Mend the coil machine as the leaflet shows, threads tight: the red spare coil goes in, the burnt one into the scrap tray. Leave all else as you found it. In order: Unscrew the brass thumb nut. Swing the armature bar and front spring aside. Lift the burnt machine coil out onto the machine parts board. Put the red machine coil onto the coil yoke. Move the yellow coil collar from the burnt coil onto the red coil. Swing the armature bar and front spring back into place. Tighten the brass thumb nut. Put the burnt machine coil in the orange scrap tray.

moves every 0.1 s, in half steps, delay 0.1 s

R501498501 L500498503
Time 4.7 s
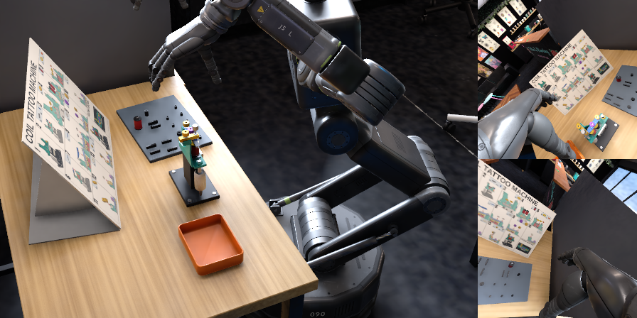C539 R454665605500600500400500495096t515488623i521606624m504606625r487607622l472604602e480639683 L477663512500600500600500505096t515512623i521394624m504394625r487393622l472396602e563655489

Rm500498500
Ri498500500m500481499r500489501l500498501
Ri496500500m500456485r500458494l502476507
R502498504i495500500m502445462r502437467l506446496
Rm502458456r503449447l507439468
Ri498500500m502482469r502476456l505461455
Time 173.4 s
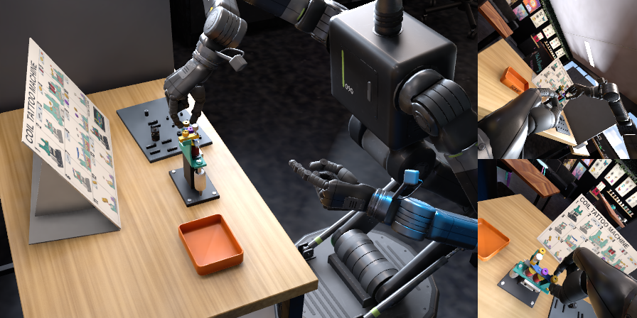C539 R474699528500600501415500448006t514532624i516561625m507545563r490542556l478542551e490649618 L544704499457487589590502543000t533422595i529390621m506460564r490462559l478462554e653747488

R500498503497394500500t500499500m500500502r500499502l500499501
R500496503496428502500i500500501
Rr500499502
Rm500500502r500499503l500500501
Rt501502500i500498500m500499510r500499508l501498508
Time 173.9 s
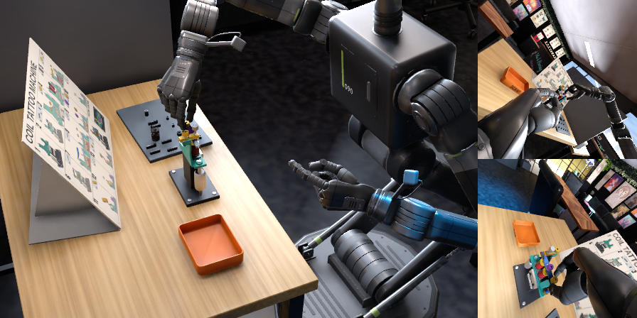C539 R474699527500600500458500409007t514531624i516562626m507545565r490541559l478541552e485659628 L544704499457486589590502543000t533422595i529390621m506460564r490462559l478462554e653748488

Rt501501500
Rt501506499i501493498m500500505r500500504l501499505
Rt500503500i500497500m500500502r500500501l500500502
Rt500504499i500495499
Rt501510497i502490497m500500498r500500498l500500498
R500500503500504500500t502515495i503484494m500500497r500500497l501500497
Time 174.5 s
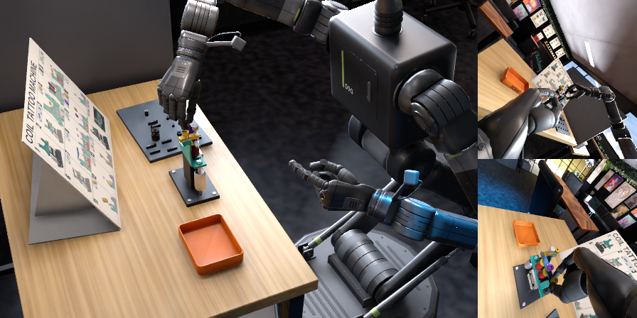C539 R474699527500600500458500409002t515534624i516559625m507543574r490540566l478539560e485659628 L544704499457486589590502543000t533422595i529390621m506460564r490462559l478462554e653748488

R500500503500532500500m500500497
R500498503500564500500t501515495i502484494m500500497r500500497l501501497e516458479
R500498503500584500500m500500497r500500497
R499498504500590500500t501512496i501487495m500500497l500500498
R499498504500590500500t503514495i502486494m500500497r500500497l500500498e526454439
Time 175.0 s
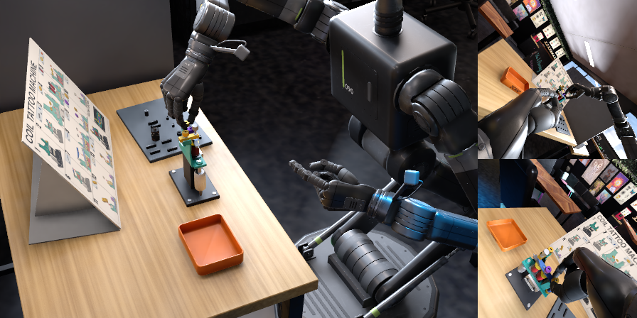C539 R474699527500600500421500438000t513536623i517557625m507544569r491540560l479540555e488651622 L544704499457486589590502543000t533422595i529390621m506460564r490462559l478462554e653748488

R497498506500590500500i502485494m500500497l500500498
R497498506501590501500m500500497r499501497l500501498
R499498507503592500500t504514495m500500497l500501498e530474419
R500498506501592499500
R502498504500584500500t505513496i501488496m500501498r500501499l500501499
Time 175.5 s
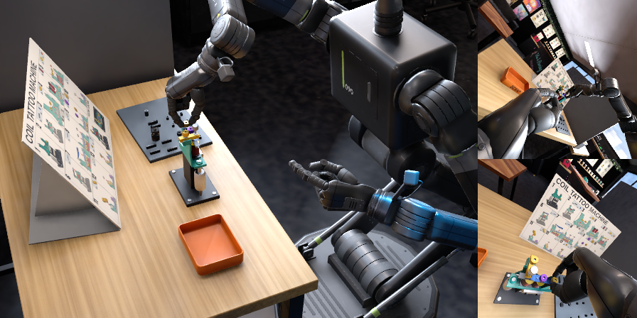C539 R473699527500600500400500508000t513535624i517557625m507544564r490541557l478541552e495644605 L544704499458486590590502543000t533422595i529390621m506460564r490462559l478462554e653747488

R503498503500556500500t505508498i500494498l500501499
Rt506506499i499495499r500502499
Rt506508498i500493498
Rt506511497i501491497
Rt506512496i502489496
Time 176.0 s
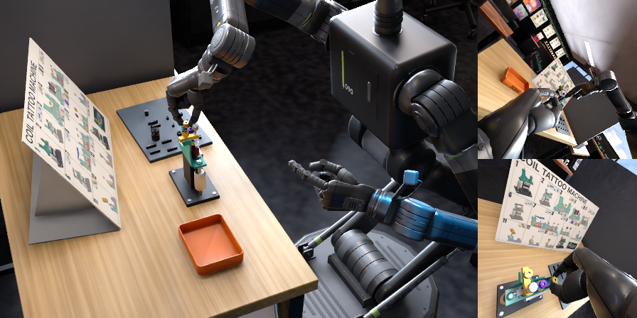C539 R473699528500600500405500532002t514534624i516558626m507545563r490543556l478542551e497644599 L544704499458486590590502543000t533422595i529390621m506460564r490462559l478462554e653747488

Rt505513496i502488496
Rt505514495i502487495
R501498501500498500500t503507498i501493498
R501498501500494500500t500499500i500499500
R501498501500472500500i500501500e497494521
R501500501500436500500t500498500i500501500
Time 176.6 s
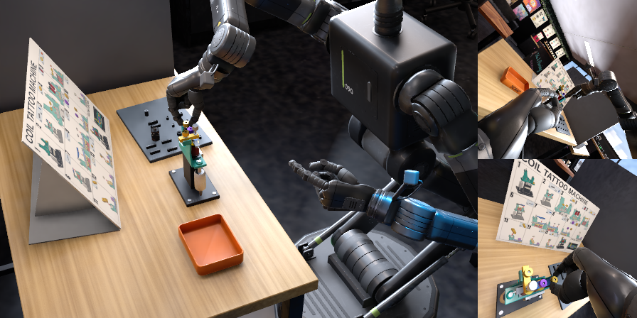C539 R474699527500600500403500526004t514534624i516560626m507545563r490543556l478542551e497644600 L544704499457486589590502543000t533422595i529390621m506460564r490462559l478462554e653748488

R500500503500408500500t501497500i500501499
R500498506499394499500t500497500i499501499e466520596
R500498503499390499500t500499500i499501499
R500496503497390500500i500501500
R501498501499390501500
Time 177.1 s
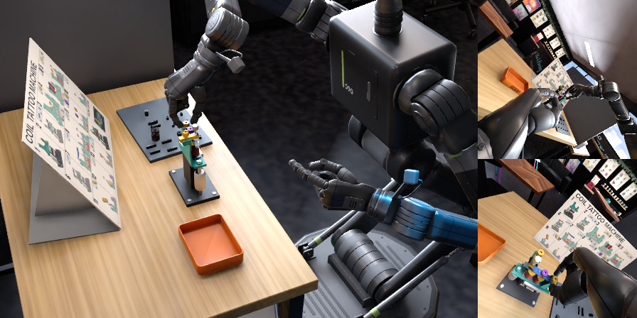C539 R474699527500600501411501454007t514531624i515562625m507545563r490543556l478542551e491647616 L544704499457487590590502543000t533422595i529390621m506460564r490462559l478462554e653748488

R499498501499392501500e473560559
R499498501497412500500t500499500m500499505r500500503l500498504
R497498503499452499500i499501500m500499504r500499504l500499503
R500498503499484499500m499499508r500498507l501498506
Rr500499504l500500503
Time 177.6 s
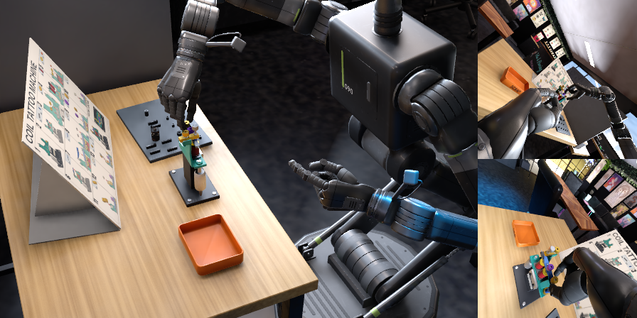C539 R474699527500600500458500409008t514531624i515563625m507544567r490542559l478540554e485659628 L544704499457487589590502543000t533422595i529390621m506460564r490462559l478462554e653748488

Rt501504500i501496500m499500507r500499506l501499505
hold
R499498501i501495500
Rt501500500i500499500
Rt500505499i500494498m500500498r500500499l500500499
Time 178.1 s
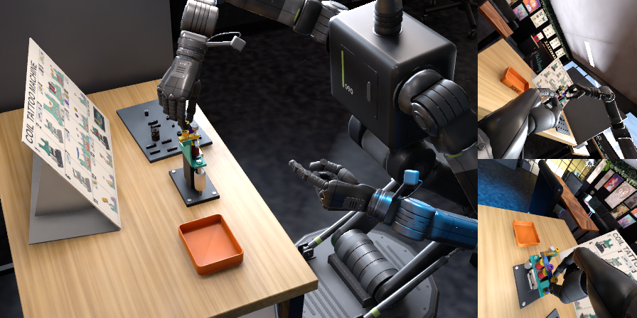C539 R473699527500600500458500409004t515533624i516560626m506543575r490540566l479539560e485659628 L544704499457486589590502543000t533422595i529390621m506460564r490462559l478462554e653748488

Rt501508497i501492497m501500497r500500497l500500497
R500498503500516500500t500506498i501494498l501500497
R500498503500548500500t500507498i501494498m500500497r500500497e512468487
R503498503500576500500m500500497r500500497l501501498
R503498503500588500500i501493498m500500497l500500498e525444455
R501498501500588500500i500494499m500500497r500500497l500500498
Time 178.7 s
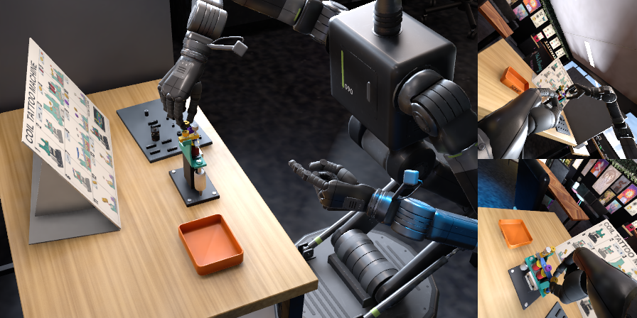C539 R474699527500600500431500428001t514535623i516559625m506544570r490540562l479540556e488652624 L544704499457486589590502543000t533422595i529390621m506460564r490462559l478462554e653748488

R500498503500590500500t503506498i501493498m500500497r500500497l500500498
R500498503500590500500t504506499i501494498m500500497l500501498e528464425
R500498503500590500500m500500497r500501498l500501498
R500498506501590501500t503507498i500493497m500500497
R500498506501590501500t503508497i501491497m500501498r500501498l500501499e530488417
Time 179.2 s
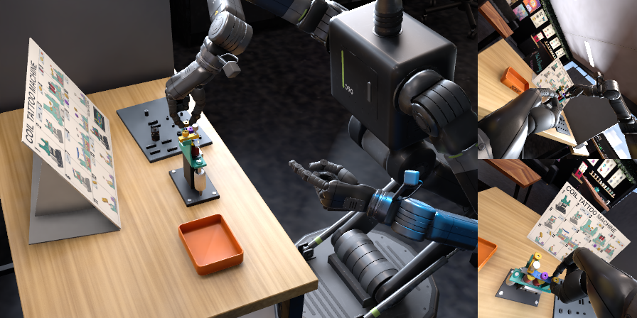C539 R474699527500600500401500485001t514535624i517558625m507544566r490540558l479540553e493645611 L544704499457486589590502543000t533422595i529390621m506460564r490462559l478462554e653748488

R502498504500572500500t502507498i500493498m500501498l500501499
R501498501500540500500t503506499i501495499r499501499
Ri500494498r499502499
Rt504508498i501493498
R502498504500500500500t504510497i501491497
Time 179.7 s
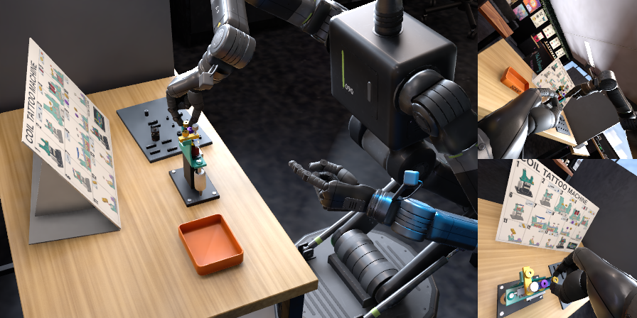C539 R473699527500600500405500532002t514535624i516559625m507545563r490542557l478541551e498644599 L544704499457486589590502543000t533422595i529390621m506460564r490462559l478462554e653747488

Rt503512496i501490496
Rt503513495i501488495
Rt502511497i501490497
R502498504500496500500t501503499i501497499
R503498506500486500500t499499500i500501500
R502498504500454500500t499498500i500502500
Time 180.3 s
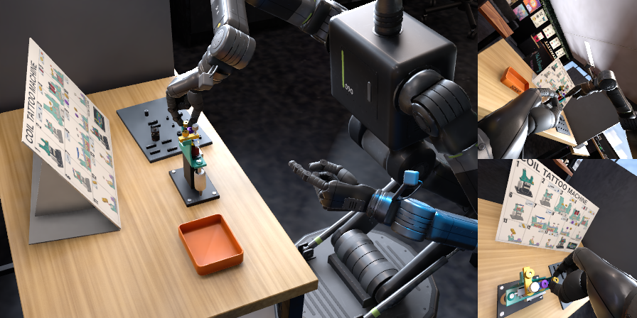C539 R473699527500600500405500531002t516535624i517559625m507545563r490543556l478541551e497644599 L544704499457486589590502543000t533422595i529390621m506460564r490462559l478462554e653747488

R502498504499418499500t499498500i500502500e475504575
R502498504499396499500t499498500
R502496504499390499500i500501500
R501498501500388500500t500499500e469536591
R500498500499388501500
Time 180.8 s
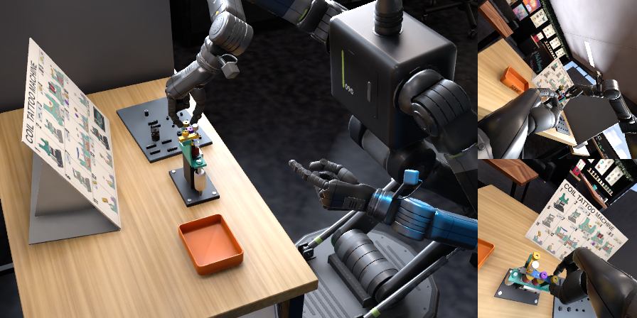C539 R474699528501600501404501472006t515532624i516562625m507545563r490543556l478541551e492646614 L544704499458487590590502543000t533422595i529390621m506460564r490462559l478462554e653748488

R501498501497388500500
R500496503497396500500m500500502r500499501l500499501
R497496503497428500500t500499500i499501500r500500503l500499504
Rm500497504r500500504
R500496500497492500500m500498504r500500503l501499504
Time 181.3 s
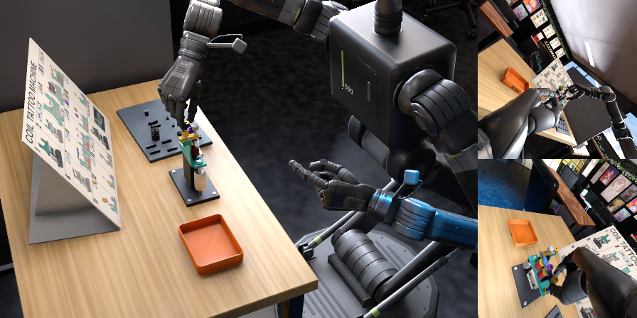C539 R473699527500600501457501410007t515532624i516562625m507545565r490542558l478540554e485659628 L544704499457487589590502543000t533422595i529390621m506460564r490462559l478462554e653748488

Rt500502500i500498500m500500509r500498507l501499505
Rt500504500i500496500
hold
Rt501500500i500499500
Rt501505498i501496498m500500499r500500499l500500499
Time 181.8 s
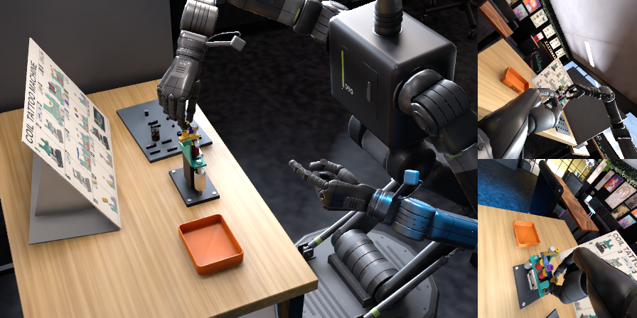C539 R473699527500600500458500409004t515533624i516560625m507544574r490541566l478539559e485659628 L544704499457486589590502543000t533422595i529390621m506460564r490462559l478462554e653748488

Rt501508497i501493497m500500497r500500497l501500497
R500498503500506500500t500506498i501495498
R500498503500532500500t500506499i501495499m500500497r500500497e510474492
R501498501500562500500m500500497r500500497l501500498
R503498503500584500500i501494499m500500497l500500498
R501498501500590500500m500500497r500500497l500500498e525448449
R501498501500590500500t502507498i500492498m500500497l500500498
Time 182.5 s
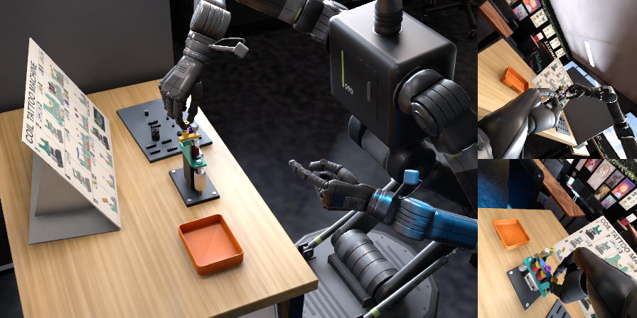C539 R474699527500600500431500428002t514535624i516559625m507544569r490540561l479539555e488653625 L544704499458486590590502543000t533422595i529390621m506460564r490462559l478462554e653748488

R500498503501590501500t504509498i501491497m500500497r500501497l500501498
R500500503500590500500t504506498i500495498m500500497l500501498e529468421
R499500504500590500500t504506498i500494497m500500497r500501498
R500498506500590500500t503507498i501492498m500501498r500501498l500501498
R500498506501584499500t503510497i501491497
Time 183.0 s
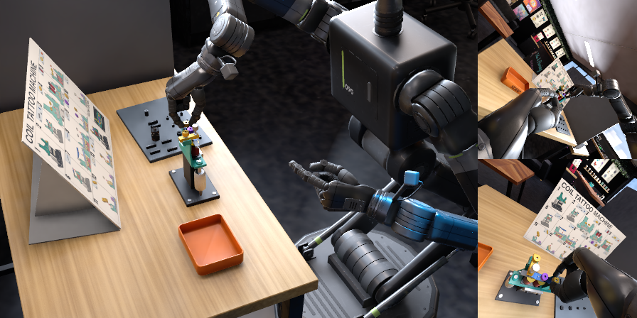C539 R474699527500600499400500493001t514535624i516559625m507544564r490541558l478540552e494644609 L544704499457486589590501543000t533422595i529390621m506460564r490462559l478462554e653748488

R503498503500558500500t502506499i500495499r500501499l500501499e522496444
Ri500495498
R502498504t503507498i500494498
Rt503508497i501492497
Rt503510497i501490497
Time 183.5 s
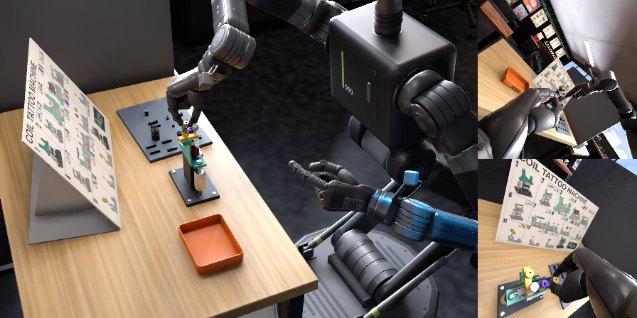C539 R473699527500600499405500533002t515535624i516559625m507545563r490542556l478542551e498643599 L544704499457486589590502543000t533422595i529390621m506460564r490462559l478462554e653748488

Rt503512496i502489496r499501500
Rt503514496i502488496
R502498504500500500500t503514495i502487495m500500499
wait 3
R502498504500494500500t500508498i501492498
R503498506501484499500t500501500i500499500
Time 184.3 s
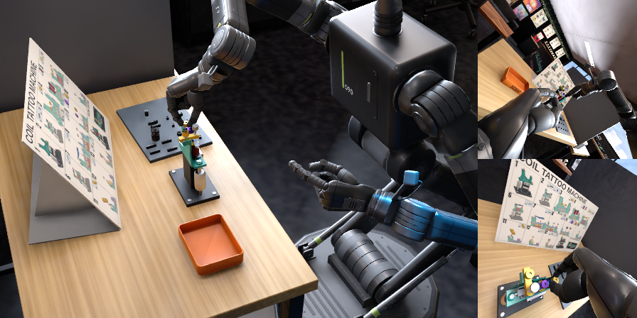C539 R473699527499600500406500533000t517536623i516558624m507545562r489543556l478542551e498643598 L544704499457486589590502543000t533422595i529390621m506460564r490462559l478462554e653748488

R503498506501452499500t500499500i500501500
R503498506501418499500t500499500i500501500
R500498506499396499500t500499500e467514595
R500498506499388499500t499499500
R501498501497388500500i500500499
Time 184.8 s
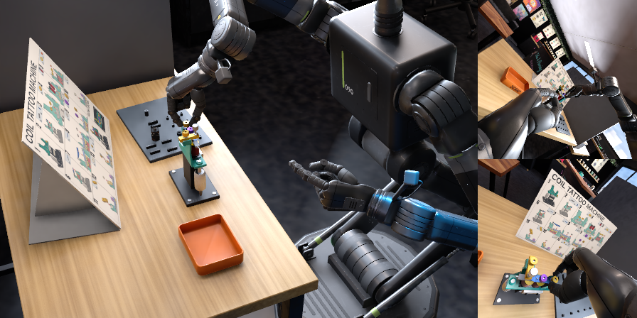C539 R473699528500600501402501481004t517534624i516560625m507545562r489543556l478542551e492646614 L544704499458486590590502543000t533422595i529390621m506460564r490462559l478462554e653748488

R503498500497388500500e467552581
R503498500497388500500
R500496503497394500500
R497496503496428502500i500499500e484540532
R497496503496466502500
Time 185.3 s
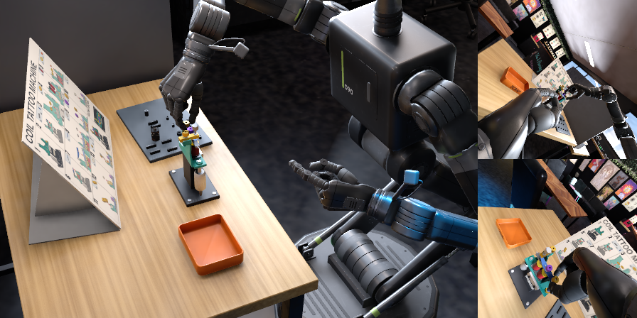C539 R474699527501600501445501416005t516534624i516561624m507545562r489543556l478542551e486656627 L544704499457486589590502543000t533422595i529390621m506460564r490462559l478462554e653748488

R501496501i500498500
Rt499501501i500500501m499499512r501497510l501497509
Rt499502501
Rt499506499i500496499m499499509r500498507l501499506
R500498503500500500500t501513496i502488496m500500499r500501499l500501499
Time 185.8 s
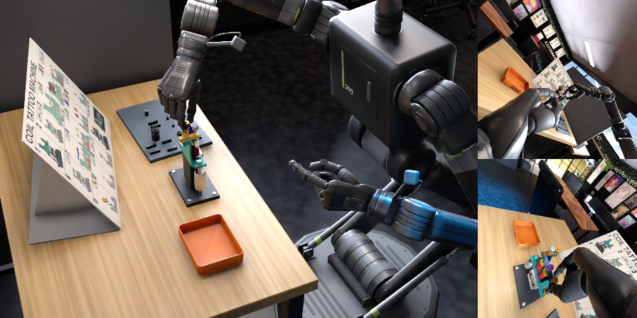C539 R474699527500600500458500409004t516534625i516561625m506543571r490540564l479539558e486658628 L544704499457486589590502543000t533422595i529390621m506460564r490462559l478462554e653748488

R499498501500506500500t501515494i502486495r500500497l501500497
R499498501500532500500m500500497r500500497l501500497
R499498501500562500500t500514495i502487496m500500497r500500497l501501498
R500498503500584500500t500515495i502486495m500500497r500500497l500500498
R501498501500590500500t501513496i502489496m500500497r500500497l500500498e526446448
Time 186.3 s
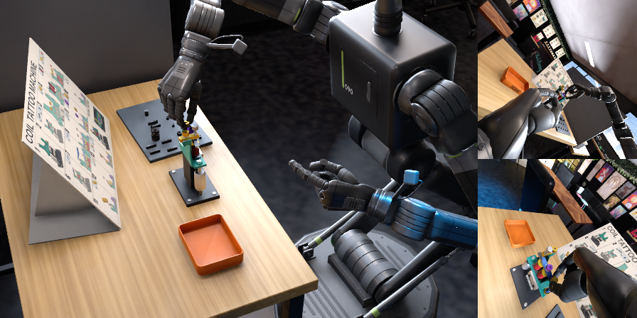C539 R474699527500600500442500419000t515536624i516559625m506544570r490540562l479540556e487655627 L544704499457486589590502543000t533422595i529390621m506460564r490462559l478462554e653748488

R500498503500590500500t503508498i501494498m500500497r500500497l500500498
R500496503501590501500t505507498i501495498m500500497l500501498
R500498503500590500500i500495499m500500497r500501498l500501498
R500498503500590500500t506509498i500494498m500501498e532474418
R499498504500590500500t503508498m500501498l500501499
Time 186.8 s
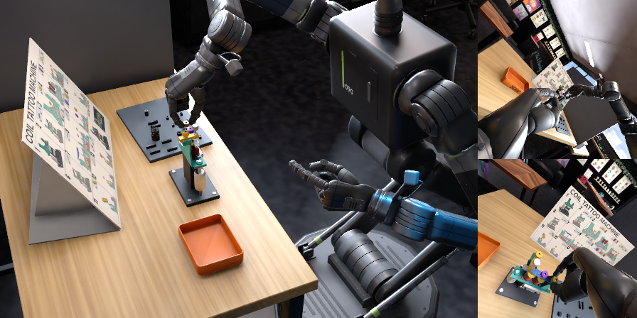C539 R474699527500600500402500478001t514536624i516559625m506544565r490540558l479540552e493645612 L544704499457486589590502543000t533422595i529390621m506460564r490462559l478462554e653748488

R500498503500584500500t503509497i501492497r499501499l500501499
R501498501500556500500t503508498i501494498
Rr500501499
Rr500501500
R502498504500500500500t505509497i501492498
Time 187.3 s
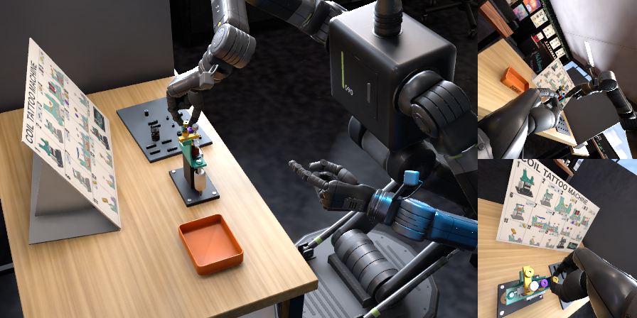C539 R474699527500600500405500532002t514535624i516559625m506545563r490542556l478542551e498644599 L544704499457486589590502543000t533422595i529390621m506460564r490462559l478462554e653748488

Rt505511496i501491497r500501500
Rt505513496i501489497r500501499
R500498503t505514495i501487495
R500498503500498500500t503507498i501493498
R500498503500496500500t500499500i501500500r500499501
R500498503500470500500t500499500i500501500
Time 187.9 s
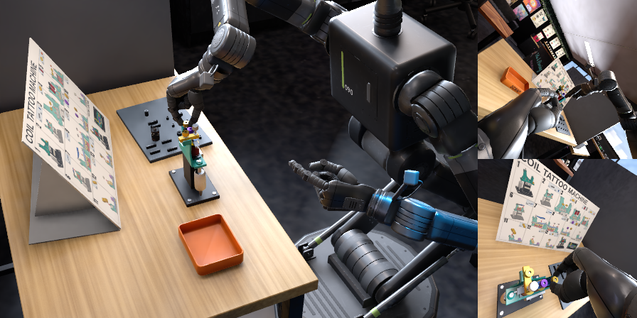C539 R474699527500600500405500531002t514535624i516559625m506545563r490543556l478542551e498644599 L544704499457486589590502543000t533422595i529390621m506460564r490462559l478462554e653748488

R500498503500428500500t500499500i499502500e479500565
R502498504500394500500t501498500i500502500
R500498506500378500500i500502500e464524608
R500498503500376500500i500501500m500500501
R499498501499378499500t500499500
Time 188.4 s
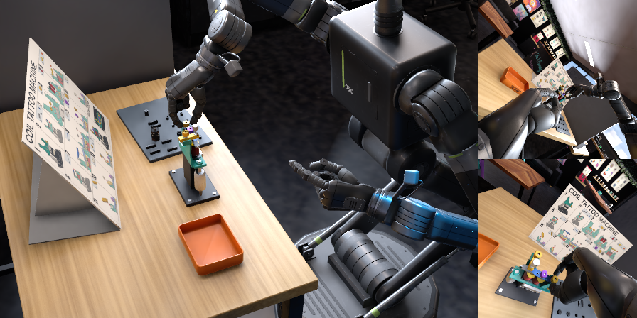C539 R474699528500600501407500464006t514532624i516562625m506545563r490542557l478542551e492646614 L544704499457487590590502543000t533422595i529390621m506460564r490462559l478462554e653748488

R500498500497398500500t500499500m500499504r500499502l500499501e472554564
R499498501497440500500m500500504r500497503l501498505
Rt500499500i499501500m500500503r500499506l500499504
R501496501m500498505l500499503
Rt501504500i500496500m500499507r500500506l500499505
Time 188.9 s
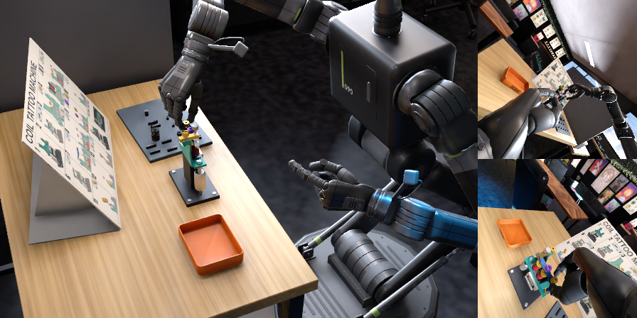C539 R474699527500600500440500420007t514531624i516563625m506544567r490540561l478540555e487655626 L544704499457486589590502543000t533422595i529390621m506460564r490462559l478462554e653748488

Rr500500504
hold
Rt501504499i501496499
Rt501511496i502489496m500500498r500500497l501501498
Rt502518493i503483493m500500497
R500498503500518500500i503483493m500500497l501501497
R500498503500554500500t502518494i503483493m500500497r500500497l501500498
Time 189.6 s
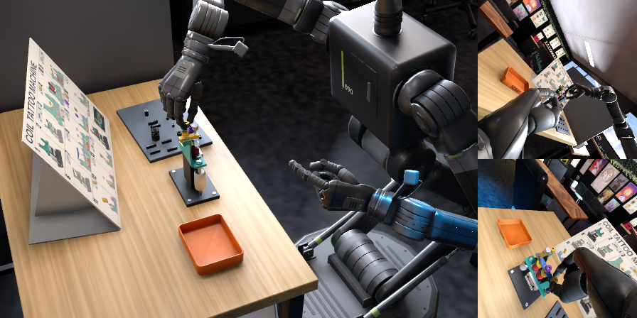C539 R474699527500600500440500420000t515536624i516558625m507543572r490540564l479540558e487655626 L544704499457486589590502543000t533422595i529390621m506460564r490462559l478462554e653748488

R501498501500588500500i502483493m500500497l500500498e526448448
R501498501500602500500m500500497r500500497l500500498
R501498501501606501500m500500497r500500497l500500498
R500498503501606501500
R500498506501590501500t508518494m500500497r500501497l500501498e532478418
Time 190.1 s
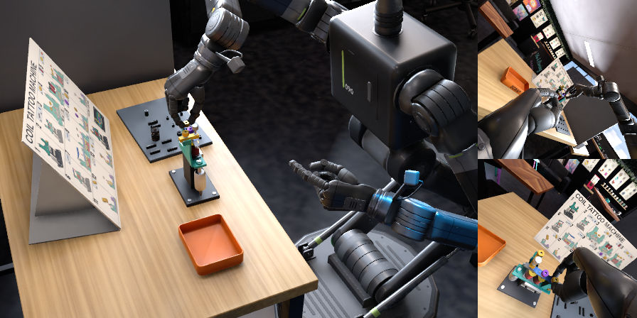C539 R474699527500600500402500480000t511536623i517558625m507543567r491540560l479540554e494645610 L544704499457486589590502543000t533422595i529390621m506460564r490462559l478462554e653748488

R499498507500554500500
Ri502485494m500500497l500501498
Rm500501498r499501499l500501498
hold
hold
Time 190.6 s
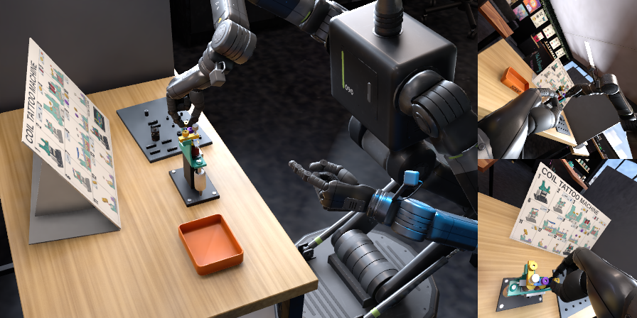C539 R473699526500600499401500512000t514537624i517557624m507544564r490541557l479541552e496643604 L544704499457486589590502543000t533422595i529390621m506460564r490462559l478462554e653748488

R502498504500500500500t506518493m500501499r500501499
hold
hold
Rt499511495i502486494r500501499
Rt496507497i503486494
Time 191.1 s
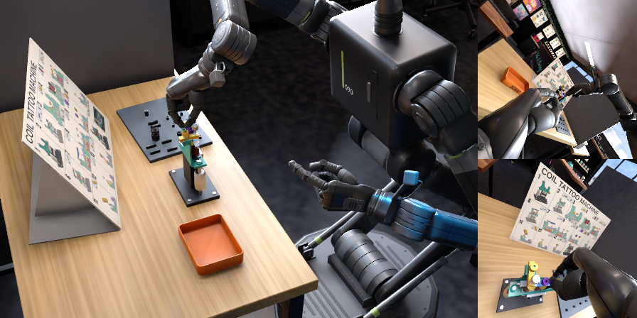C539 R473699526500600499401500512000t521546620i517555624m507545563r490542556l478542551e496643603 L544704499457486589590502543000t533422595i529390621m506460564r490462559l478462554e653748488

hold
Rt496503498i502488495
Rt495501499i500489496m500500501r500500501
Rt494493501i499496498m500499504r500499503l501499503
Rt494482503i498509502m500500506r500499504
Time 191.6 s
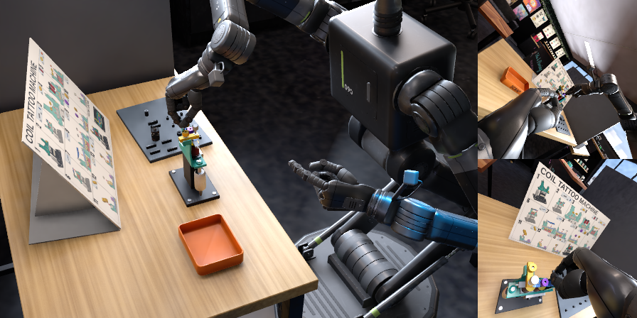C539 R473699526499600499401500513000t522550619i518553624m507545563r490543556l478542551e496643603 L544704499457486589590502543000t533422595i529390621m506460564r490462559l478462554e653748488

Rt494477504i497514503m499499509r500498508l501498507
Rt493475505i497515503r500499504l500499504
Rt493480504i498508501m500499505
R499492501t498492502i499505501m500500502r500500502l500500502
R497470506i500504500r500499503
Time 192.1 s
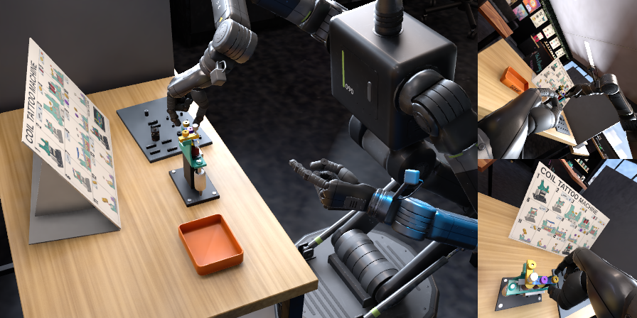C539 R474699527500600500401500512017t515524623i515568627m506544573r490541563l479540557e496643603 L544704499458486590590502543000t533422595i529390621m506460564r490462559l478462554e653748488

R492454517500490500500t501501500m500500501
R476458544501466501500t501502500i500502500l500500501
R459476568500442503500
R447500587499428504500e468530647
R448522593499432504500t500501500e474544650
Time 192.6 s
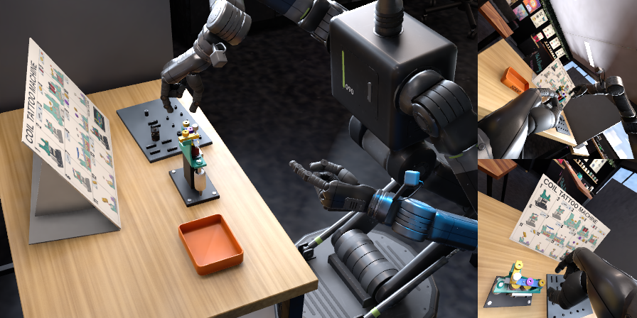C539 R468692535499600500401499487020t515523624i515572627m506544574r490540566l479539559e493644623 L544704499457486589590502543000t533422595i529390621m506460564r490462559l478462554e653748488

R456546590500454503500e483550625
R463564585499478501500e489552601
R471578579500492500500e495548585
R477582576
R480578569
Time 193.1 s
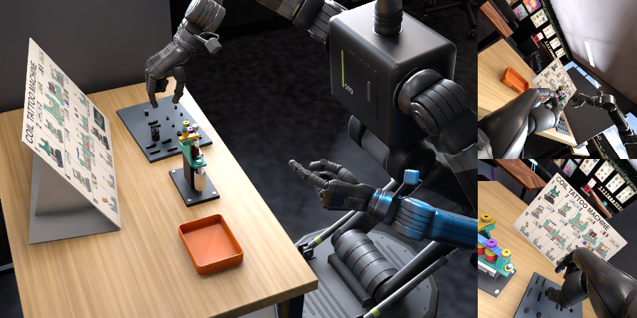C539 R459703554497600499408497461019t515524624i515572627m506544574r490540566l479539559e490653644 L544704499457487589590502543000t533422595i529390621m506460564r490462559l478462554e653748488

R483570560
R488550543t500501500
R493532529
R498514514
hold
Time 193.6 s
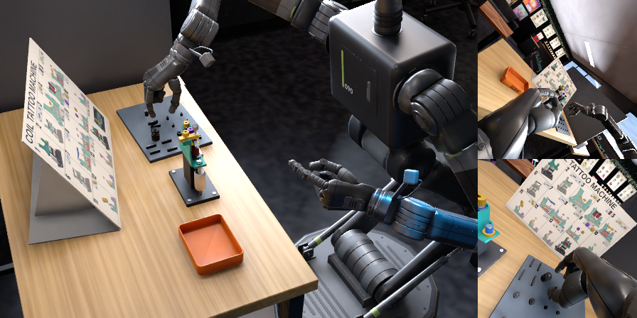C539 R455718566497600499408497460019t515525624i515572627m506544574r490540566l479539559e490663655 L544704499457487589590502543000t533422595i529390621m506460564r490462559l478462554e653748488

R500498500
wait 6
R500498500
hold
hold
R488510495
R477520487
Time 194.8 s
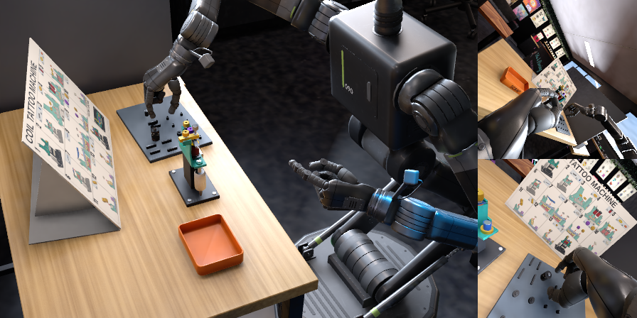C539 R455719566497600499408497460018t515525624i515572627m506544574r490540566l479539559e490663655 L544704499457487590590502543000t533422595i529390621m506460564r490462559l478462554e653748488

R471532484
R477532487
R485532492e492510488
R494530497e495506493
R500528500
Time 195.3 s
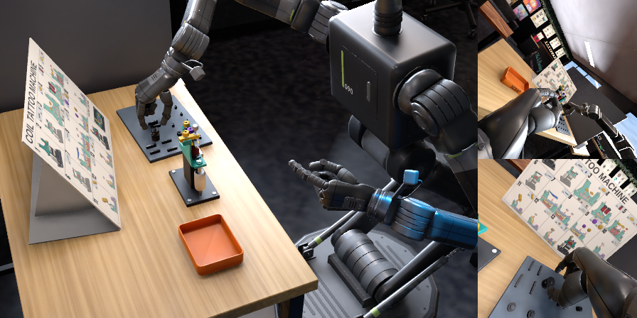C539 R450726564498600499408497460018t515525624i515572627m506544574r490540566l479539559e488666651 L544704499457487589590502543000t533422595i529390621m506460564r490462559l478462554e653748488

R501524501
R501516501
hold
hold
Rt499501500i500492500
Rt499503500
